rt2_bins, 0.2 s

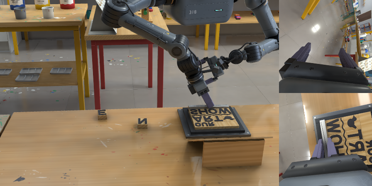R 447 -135 53, 10 47 -88, 98 -22 0, 17. L 114 -41 41, -32 -81 -49, -70 -15 70, 94. Base. Camera 1776 -815 760, -88 25 -41, 28 96 -1

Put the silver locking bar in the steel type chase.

0 128 128 127 131 127 128 254 128 128 128 128 128 128 0 128 128 128
